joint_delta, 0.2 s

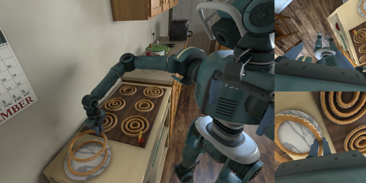R joints 91 48 -113 76 -83 70 84, 528 -336 96, -1 0 -100, -84 -54 1, 15. L joints 152 45 -99 120 -35 99 -104, 245 154 470, 0 0 -100, 0 -100 0, 110. Torso joints 498. Base. Camera 552 310 715, -33 -78 -53, -90 43 -7

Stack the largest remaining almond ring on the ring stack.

R483463507452505493494494 L500500500500501500501500
